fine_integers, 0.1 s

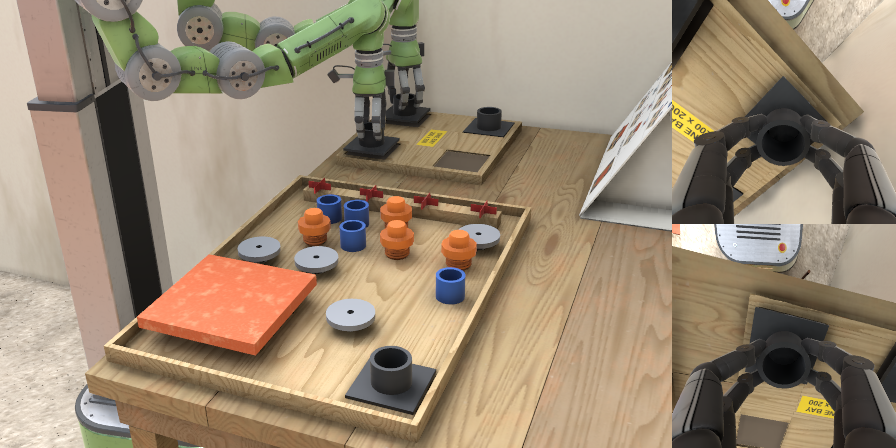R 467 155 867, 0 0 -100, -8 100 0, 37, tips 19 -26 146, 18 26 146, -18 26 146, -18 -26 146. L 504 357 868, 0 0 -100, -54 84 0, 35, tips 19 24 146, 18 -26 146, -18 -27 146, -18 26 146. Base. Camera 847 -1505 1515, -24 86 -46, 97 25 -5
46744,15545,86677,-1224,31360,-55,3655,1876,-2605,14570,1842,2649,14618,-1842,2593,14593,-1842,-2589,14596,50444,35732,86750,8766,-30140,-30,3478,1883,2442,14607,1842,-2636,14625,-1842,-2737,14605,-1842,2605,14605,0,0,0

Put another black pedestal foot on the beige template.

46826,15549,86493,-1222,31359,-59,2206,1845,-418,13774,2042,-556,13315,-1642,-517,13290,-1642,503,13303,50429,35748,86541,8764,-30139,-23,1997,1793,322,13805,1942,641,13146,-1742,551,13305,-1742,-511,13398,1,7,4
